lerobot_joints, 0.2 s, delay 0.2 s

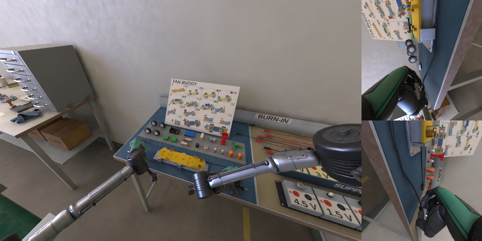R joints 87 28 -123 109 43 -115 90, 384 -239 28, -25 -76 -59, 95 -31 0, 1, tips 18 35 106, 21 57 108, 6 45 63, -10 43 56, -22 42 51. L joints 28 32 -45 100 -21 -73 10, 559 248 30, 30 75 -59, -93 37 1, 2, tips 18 -34 106, 18 -57 108, 6 -45 62, -10 -43 56, -22 -42 51. Torso joints 274. Base. Head 0 31. Camera 132 0 544, 81 0 -59, 0 -100 0
{"right_j1.pos": 87.0, "right_j2.pos": 28.4, "right_j3.pos": -123.4, "right_j4.pos": 109.1, "right_j5.pos": 43.4, "right_j6.pos": -115.0, "right_j7.pos": 89.9, "right_grip.pos": 1, "right_thumb_x.pos": 17.9, "right_thumb_y.pos": 34.9, "right_thumb_z.pos": 106.1, "right_index_x.pos": 20.6, "right_index_y.pos": 56.9, "right_index_z.pos": 108.1, "right_middle_x.pos": 6.3, "right_middle_y.pos": 44.9, "right_middle_z.pos": 62.6, "right_ring_x.pos": -9.7, "right_ring_y.pos": 43.2, "right_ring_z.pos": 55.8, "right_little_x.pos": -21.7, "right_little_y.pos": 41.8, "right_little_z.pos": 50.7, "left_j1.pos": 27.7, "left_j2.pos": 32.1, "left_j3.pos": -45.1, "left_j4.pos": 99.6, "left_j5.pos": -21.1, "left_j6.pos": -72.5, "left_j7.pos": 9.8, "left_grip.pos": 2, "left_thumb_x.pos": 18.1, "left_thumb_y.pos": -34.1, "left_thumb_z.pos": 106.1, "left_index_x.pos": 18.4, "left_index_y.pos": -56.6, "left_index_z.pos": 108.2, "left_middle_x.pos": 6.4, "left_middle_y.pos": -45.4, "left_middle_z.pos": 62.1, "left_ring_x.pos": -9.9, "left_ring_y.pos": -43.3, "left_ring_z.pos": 55.7, "left_little_x.pos": -21.8, "left_little_y.pos": -42.2, "left_little_z.pos": 50.6, "t1.pos": 274.2, "forward.pos": 0.0, "left.pos": 0.0, "turn_left.pos": 0.0, "pan.pos": 0.0, "tilt.pos": 30.9}

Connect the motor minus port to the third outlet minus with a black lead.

{"right_j1.pos": 87.2, "right_j2.pos": 28.4, "right_j3.pos": -123.2, "right_j4.pos": 109.3, "right_j5.pos": 43.5, "right_j6.pos": -115.2, "right_j7.pos": 89.8, "right_grip.pos": 0, "right_thumb_x.pos": 18.9, "right_thumb_y.pos": 47.4, "right_thumb_z.pos": 99.6, "right_index_x.pos": 20.6, "right_index_y.pos": 45.4, "right_index_z.pos": 101.6, "right_middle_x.pos": 6.3, "right_middle_y.pos": 44.9, "right_middle_z.pos": 62.5, "right_ring_x.pos": -10.1, "right_ring_y.pos": 42.8, "right_ring_z.pos": 55.8, "right_little_x.pos": -21.4, "right_little_y.pos": 41.8, "right_little_z.pos": 50.6, "left_j1.pos": 27.8, "left_j2.pos": 32.0, "left_j3.pos": -45.0, "left_j4.pos": 100.0, "left_j5.pos": -21.0, "left_j6.pos": -73.0, "left_j7.pos": 9.5, "left_grip.pos": 0, "left_thumb_x.pos": 20.6, "left_thumb_y.pos": -57.7, "left_thumb_z.pos": 90.1, "left_index_x.pos": 23.9, "left_index_y.pos": -33.6, "left_index_z.pos": 90.2, "left_middle_x.pos": 6.4, "left_middle_y.pos": -45.4, "left_middle_z.pos": 62.0, "left_ring_x.pos": -10.0, "left_ring_y.pos": -43.5, "left_ring_z.pos": 55.6, "left_little_x.pos": -21.5, "left_little_y.pos": -42.2, "left_little_z.pos": 50.5, "t1.pos": 274.2, "forward.pos": 0.0, "left.pos": -0.1, "turn_left.pos": 0.0, "pan.pos": 0.1, "tilt.pos": 30.9}
